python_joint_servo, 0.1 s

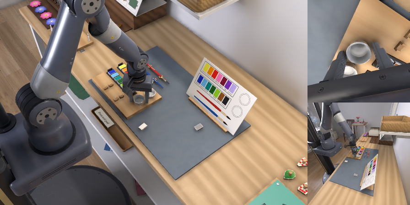R joints 0 40 108 0 31 133, 424 -1 40, 1 0 -100, -72 69 0, 53. Torso joints 512. Base. Camera -35 -754 1056, 37 53 -76, 81 -59 -1
arm.servo_j([0.006, 0.699, 1.891, 0.006, 0.545, 2.325])
arm.gripper.move(0.053)
torso.move(0.512)
base.move(0.000, 0.000, 0.000)

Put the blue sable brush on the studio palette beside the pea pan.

arm.servo_j([0.000, 0.630, 1.882, 0.005, 0.623, 2.270])
